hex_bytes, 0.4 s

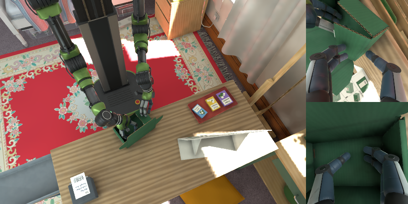R -111 1311 399, 37 87 -32, -78 10 -62, 31, tips 0 -25 146, 12 23 147, -12 23 146. L -22 1257 514, -6 67 -74, 44 69 58, 43, tips 0 29 145, 12 -34 147, -12 -29 146. Base. Camera 2198, 1 91 42, 100 -1 0

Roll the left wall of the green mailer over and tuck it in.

800800800800800800BAE8008008008008008008008008007FC82E8F354CAE1AC9B6480081980E80081180180080080E800800800
